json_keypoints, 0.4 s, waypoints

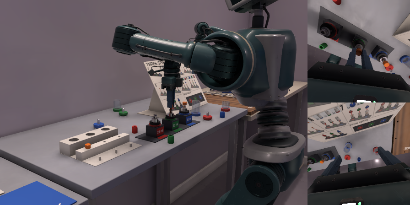R 419 -317 217, 0 0 -100, -1 -100 0, 110. L 361 30 111, 0 0 -100, 26 -97 0, 17. Base. Camera -346 1084 406, 59 -78 -22, -80 -60 0
{"right": {"points": [418.6, -317.2, 337.0, 419.5, -252.4, 216.9, 418.3, -382.4, 217.1]}, "left": {"points": [360.8, 30.1, 230.8, 365.5, 12.2, 110.7, 356.0, 48.4, 110.8]}, "base": [0.0, 0.0, 0.000]}

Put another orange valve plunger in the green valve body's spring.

{"right": {"points": [418.4, -316.8, 337.0, 418.4, -251.8, 217.1, 418.3, -381.8, 217.0]}, "left": {"points": [360.5, 30.3, 222.7, 363.3, 20.4, 102.7, 357.9, 40.1, 102.7]}, "base": [0.2, 0.1, 0.000]}
